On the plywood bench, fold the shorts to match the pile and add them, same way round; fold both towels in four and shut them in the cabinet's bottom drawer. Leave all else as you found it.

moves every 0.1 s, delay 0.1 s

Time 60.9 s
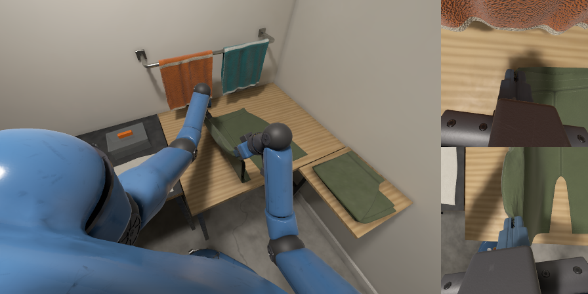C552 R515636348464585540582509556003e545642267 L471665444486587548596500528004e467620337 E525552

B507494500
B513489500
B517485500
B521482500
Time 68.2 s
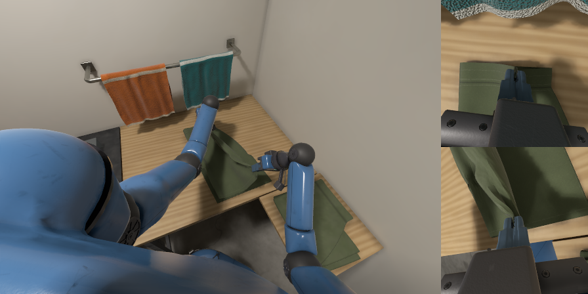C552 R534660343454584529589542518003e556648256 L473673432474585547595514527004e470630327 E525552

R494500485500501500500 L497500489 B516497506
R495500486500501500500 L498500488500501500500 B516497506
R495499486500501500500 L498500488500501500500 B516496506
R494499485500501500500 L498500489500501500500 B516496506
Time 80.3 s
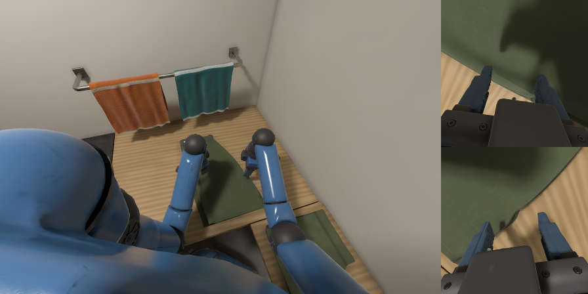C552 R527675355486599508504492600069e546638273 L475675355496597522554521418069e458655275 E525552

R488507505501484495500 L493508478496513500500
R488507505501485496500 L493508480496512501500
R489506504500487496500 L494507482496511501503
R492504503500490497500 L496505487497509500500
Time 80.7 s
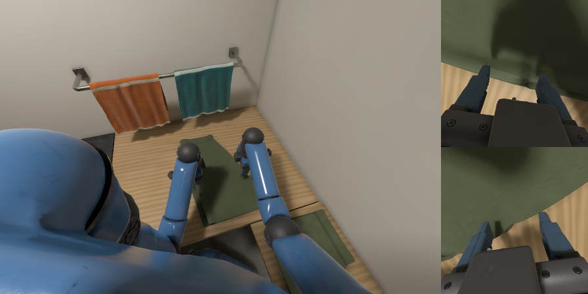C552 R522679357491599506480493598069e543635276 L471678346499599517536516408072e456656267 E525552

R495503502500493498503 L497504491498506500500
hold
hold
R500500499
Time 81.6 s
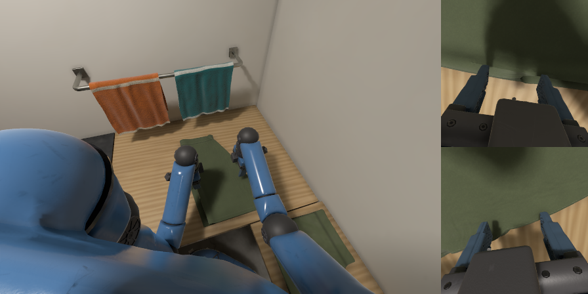C552 R520680358493600505471493596072e541634278 L470680343501599514529514405072e455656264 E525552

R499504500 L505505501498500500500
R498506500499500498500 L505506502497500500500
R498508499 L505507502496500501500
R498509500499500498500 L505508502496500501500
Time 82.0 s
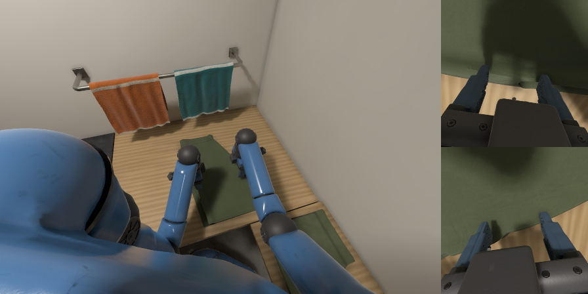C552 R519682358495600504471495596072e540633278 L472682343500599511529510405072e455656265 E525552

R499510499498500497500 L505510501496500500500
R500509499 L504510500496500500500
R500509500499500498500 L501509500496500500500
R501510500 L500509500497500500500
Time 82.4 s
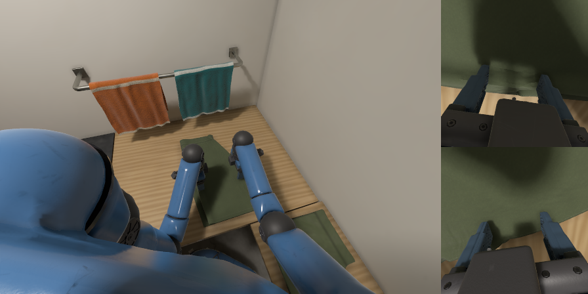C552 R519687357499600502471498596072e539632279 L474687344500600504529504404072e456656268 E525552

R500509500499500499500 L500509500498500500500
R500508500 L500509500498500500500
R500506500 L500507500498500500500
R500505500 L500505500
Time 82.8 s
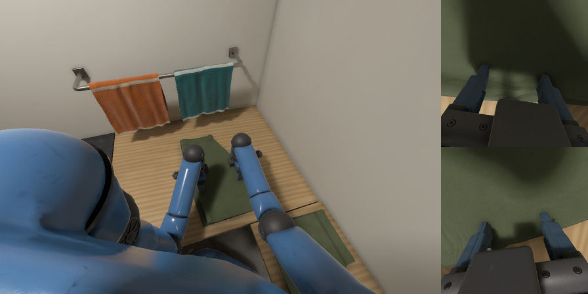C552 R519691358500600500471500596072e538631280 L474691344500600500529500404072e456656270 E525552

hold
R500502499499500500500
hold
R500502500
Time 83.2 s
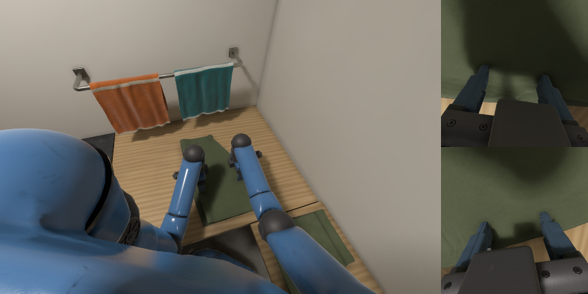C552 R519691358500600500471500596072e538631280 L474691344500600500529500404072e456656270 E525552

R500502500500500500491 L499502500500500500492
hold
hold
hold
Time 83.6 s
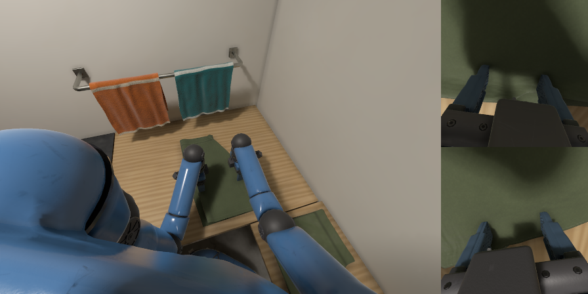C552 R519691358500600501471499596072e538631280 L474691344500600500529500404067e456656270 E525552

hold
hold
R500502499499500500495 L500502500500500500494
hold
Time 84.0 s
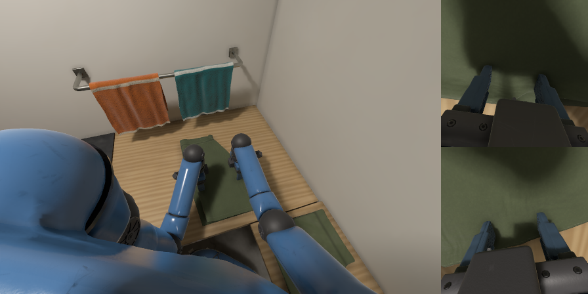C552 R519691358500600500471500596059e538631280 L474691344500600500529500404059e456656270 E525552

hold
R500502500500500500493 L500502500500500500493
hold
hold
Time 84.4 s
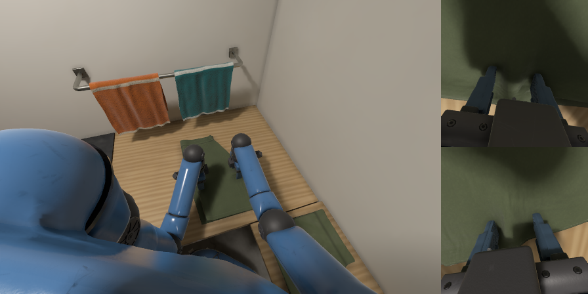C552 R519691358500600500471500596052e538631280 L474691344500600500530500404052e456656270 E525552

R500502500500500500494 L500502500500500500494
hold
hold
hold
R500502500500500500494 L500502500500500500493
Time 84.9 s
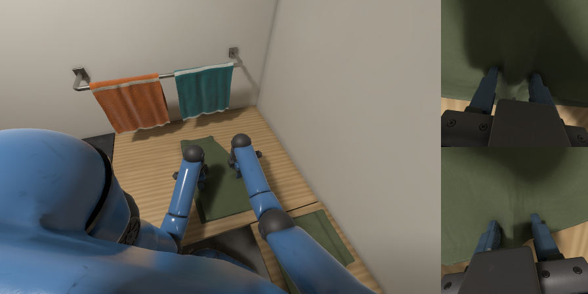C552 R519691358500600500471500596047e538631280 L474691344500600500530500404047e456656270 E525552

hold
hold
hold
R500502499499500500493 L500503500500501500494
hold
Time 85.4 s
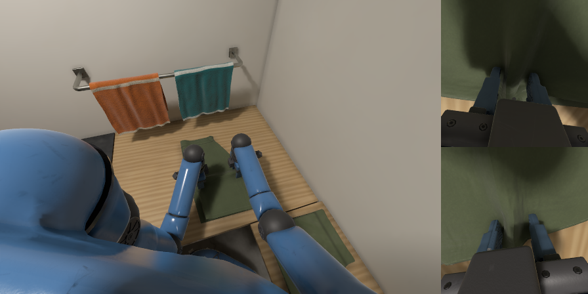C552 R519691358500600501471500596041e538631280 L474691344500600500530500404040e456656270 E525552

hold
hold
R500502500500500500494 L499502500500500500493
hold
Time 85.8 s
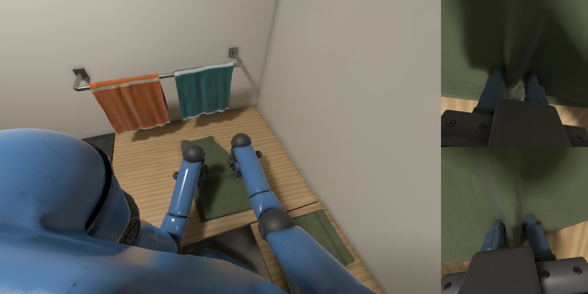C552 R519691358500600500471500596030e538631280 L474691344500600500529500404029e456656270 E525552

L500503500
hold
R500502500500500500493 L500503500499500500494
hold
hold
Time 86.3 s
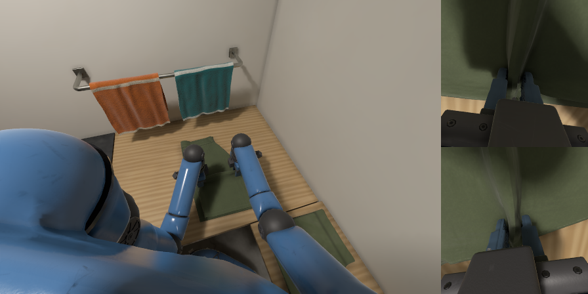C552 R519691358500600500471500596023e538631280 L474691344500600500529500404024e456656270 E525552

hold
R500503500500500500493 L500503500500500500492
hold
hold
hold
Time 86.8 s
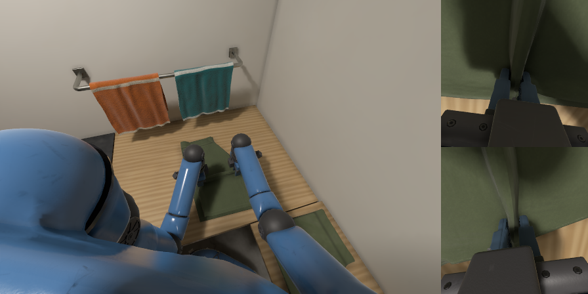C552 R519691358500600500471500596017e538631280 L474691344500600500529500404017e456656270 E525552

R500502500499500500492 L499503500500500500492
R500502500499500500492 L499503500500500500492
R500503500500500500494 L500503500500500500494
R500503500500500500494 L500503500500500500494
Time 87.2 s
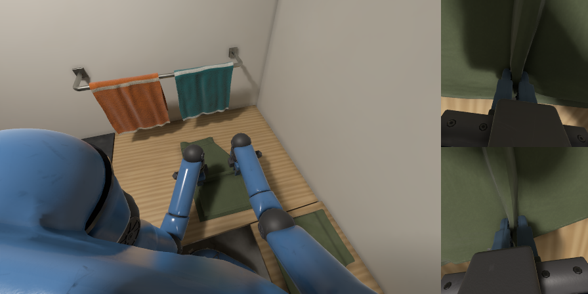C552 R519691358500600500471500596012e538631281 L474691344500600500529500404010e456656270 E525552

R500502500500500500494 L499503500500500500495
L499503500499500500495
R500503500500500500494 L500503500499500500495
R500503499500500500494
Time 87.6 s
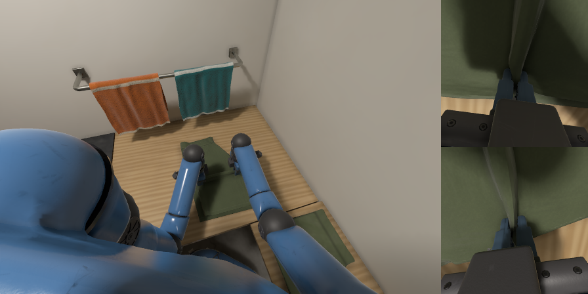C552 R519691358500600500471500596011e538631281 L474691344500600500529500404009e456656270 E525552

R500502499500500500494
hold
R500503500
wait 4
R500500500 L499501500501500500500
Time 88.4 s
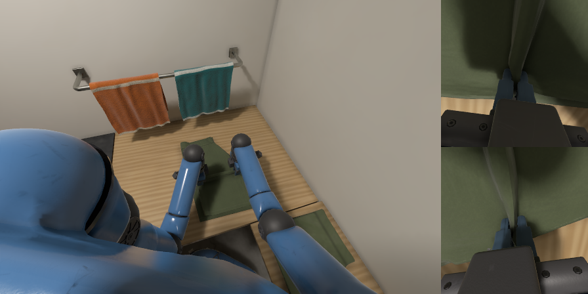C552 R519691358500600500471500596011e538631280 L474691344500600500529500404009e456656270 E525552

R500498500501500501500 L499498500502500501500
R500494500503500501500 L500494500503500501500
R500490500504500501500 L500490499504500501500
R500487499505499501500 L500487499504500502500
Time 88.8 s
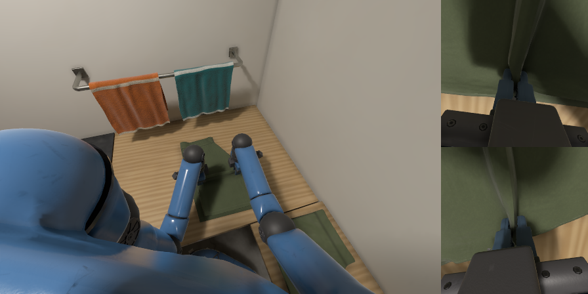C552 R519689357499600503471497596010e539632278 L474689344499600504529504404009e456656268 E525552

R500486499505499501500 L500486499505500502500
R500485500505500502500 L500485500505500502500
R500485500505500502500 L500485500505500501500
R500485500506500502500 L500485500505500501500
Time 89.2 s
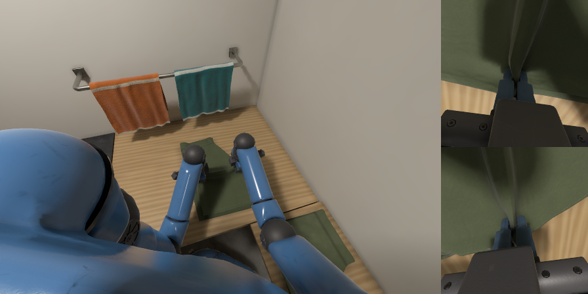C552 R519683358497599511471488595011e540636275 L474683344496599511529511405008e456656267 E525552

R500486499505500501500 L499486500505500502500
R500487499505500501495 L500487499505500502500
R500488500504500501495 L500488499505500501500
R500492500503500501495 L500491500503500501500
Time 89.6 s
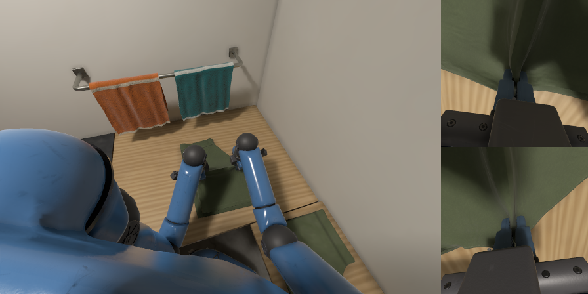C552 R519677357495598519471480594009e540639271 L474677344494598519528520406008e455656265 E525552

R500494501502500501500 L500494500502500501500
hold
L500499500
hold
R500499499501500500490
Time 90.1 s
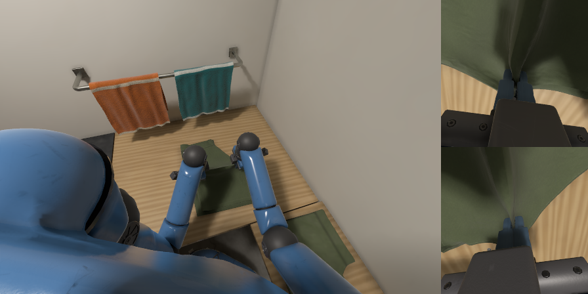C552 R519675357493598521471478593004e541639270 L474675344493598521528522407008e455656265 E525552

hold
hold
R500500500
hold
hold
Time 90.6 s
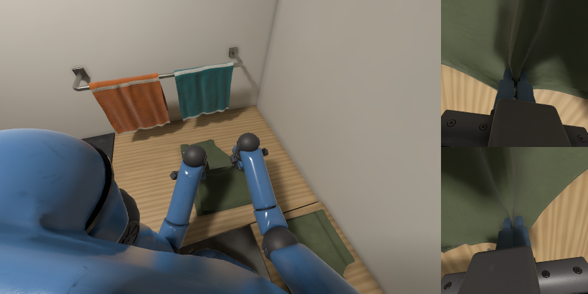C552 R519675357493597522471477593004e541640270 L474675344493598521528522407008e455656265 E525552

R500501500499500500500 L500501500
R500503500498500499500 L500503500499500500500
R500504500497500499500 L500505500498500499500
R500506501496500499500 L500507500498500499500
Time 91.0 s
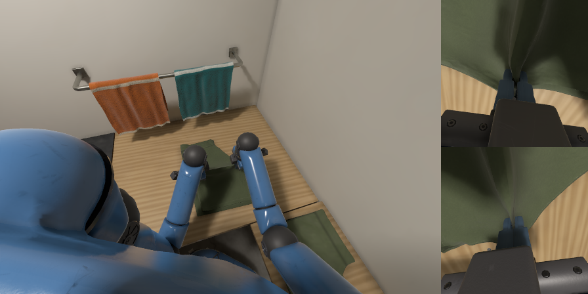C552 R519676358494598520471479593004e541639271 L474676344494598520528521406008e455656265 E525552

R501507501496500499500 L500508500497500499500
R501508500495500498500 L500509499497500499500
R500508500495500498500 L500509499497500499500
R499508500495500499500 L500509500496500499500
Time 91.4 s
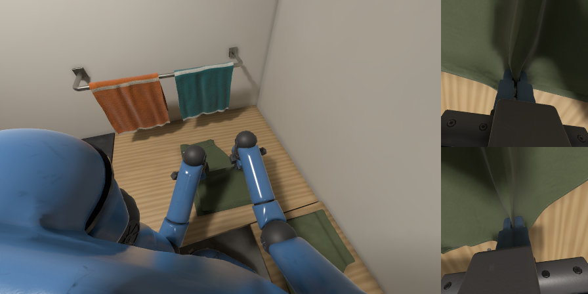C552 R519679358496599513471487595004e540637274 L474680344495599516529516406008e455656265 E525552

R500508500496500499500 L500509500497500499500
R500507501496500499500 L500508500497500499500
R500505500497500499500 L500506500
R500503500498500499540 L500503500499500499500
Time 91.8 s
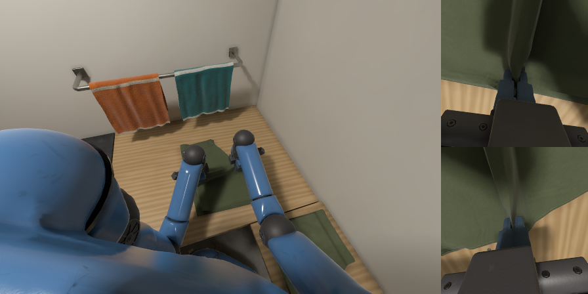C552 R519683358498600506471493595004e539634277 L474684344497599511529511405008e456656266 E525552

R500502500498500499540 L500502499
R500501500498500500540
R500501500498500500540
R500501500498500499540
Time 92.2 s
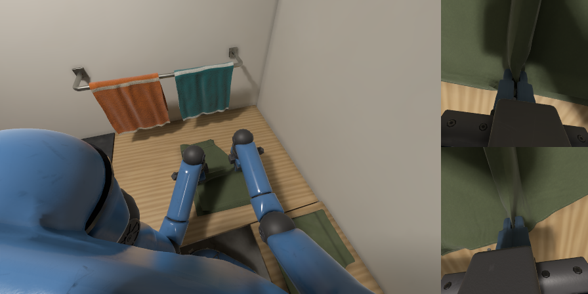C552 R519684358499600504471496595010e539632279 L474684344497599510529510405008e456656266 E525552

R500501500499500499539
R500501500499500500500 L500500500
R500501500498500500500
hold
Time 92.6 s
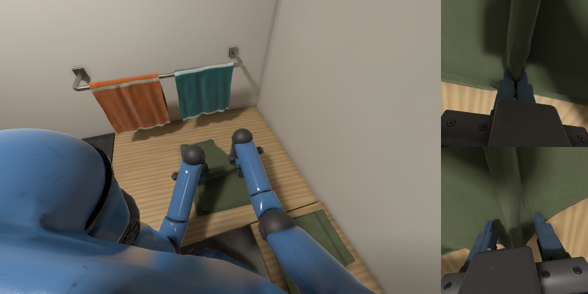C552 R519684358499600501471499596056e538631280 L474685344497599510529510405008e456656266 E525552

R500500499499500499500
hold
L500500500
hold
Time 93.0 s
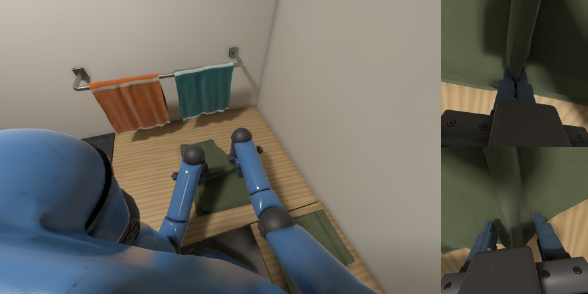C552 R519684358500600500471500596056e538630281 L474685344497599510529510405008e456656266 E525552

hold
R500501500
R500503500
R500505500
R500507500
R500509500
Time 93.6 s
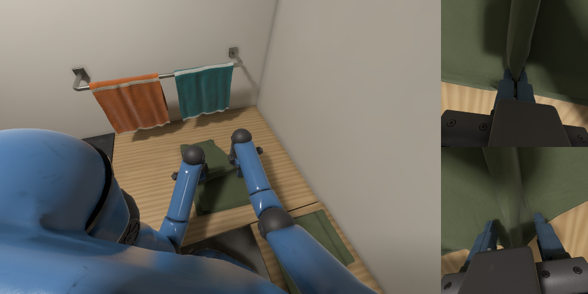C552 R519686358500600500471500596056e538630281 L474685344497599510529510405008e456656266 E525552

R500509500
R500508500
R500508500
R500506500
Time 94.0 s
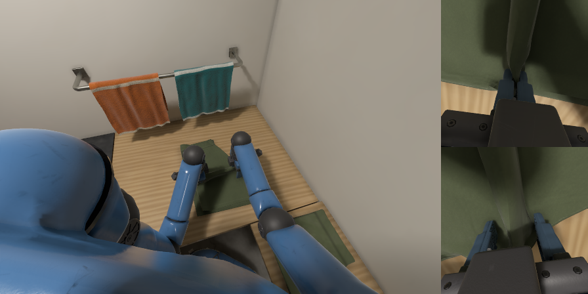C552 R519690358500600500471500596056e538630281 L474685344497599510529510405008e456656266 E525552

R500503500
R500502500
hold
hold
hold
